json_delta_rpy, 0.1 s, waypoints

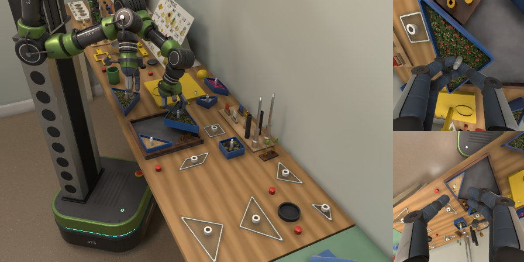R 330 -241 1062, 0 4 -100, -18 98 4, 32, tips 0 -25 145, 12 24 146, -12 23 147. L 446 -93 893, 18 11 -98, -91 -36 -21, 0, tips 0 8 145, 12 -13 147, -12 0 144. Base. Camera 769 -1292 1774, -16 77 -62, 98 20 0

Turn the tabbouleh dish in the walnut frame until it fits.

{"right": {"position": {"x": 0.1, "y": -0.7, "z": -0.2}, "thumb": {"thumb_x": 0.0, "thumb_y": 0.6, "thumb_z": -0.1}, "index": {"index_x": 0.0, "index_y": 0.1, "index_z": -0.1}, "middle": {"middle_x": 0.0, "middle_y": -0.6, "middle_z": -0.8}}, "left": {"position": {"x": -1.3, "y": 0.2, "z": -20.5}, "rotation": {"roll": -0.1, "pitch": -0.1, "yaw": 0.0}, "thumb": {"thumb_x": 0.0, "thumb_y": -9.5, "thumb_z": -4.0}, "index": {"index_x": 0.0, "index_y": 13.9, "index_z": -5.9}, "middle": {"middle_x": 0.0, "middle_y": 4.0, "middle_z": -1.7}}, "base": {"forward": 0.3, "left": 0.5, "turn_left": -0.1}}
